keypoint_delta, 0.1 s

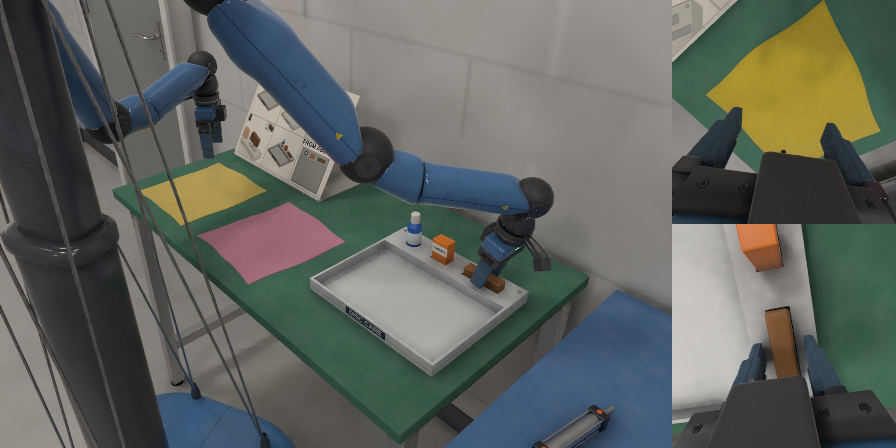R 309 718 939, -20 96 22, 75 0 67, 46. L -346 641 1434, 0 100 0, -4 0 -100, 94. Base. Camera 766, 0 53 85, 100 1 0

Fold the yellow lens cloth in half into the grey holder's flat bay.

R499485500500501500500501500 L497501501501501536500501464
